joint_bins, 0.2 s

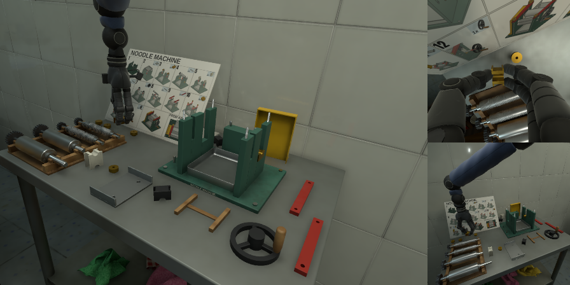R joints 79 16 -111 54 -65 5 -83, 934 -158 858, -2 -2 -100, -82 -57 3, 19, tips 0 -23 175, 15 17 178, -15 20 177. Torso joints 917. Camera 60 -482 1193, 91 -1 -42, 3 -100 8

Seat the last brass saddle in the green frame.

135 147 128 155 127 123 124 6 128 128 128 128 128 128 128 128 128 128
